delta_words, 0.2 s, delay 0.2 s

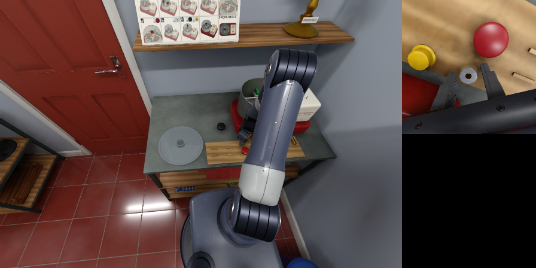R 243 748 465, 0 100 -2, -70 -1 -71, 38. Base. Camera 773, 0 82 57, 100 0 0

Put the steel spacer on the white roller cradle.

R down 2 tipaway 0 close 25
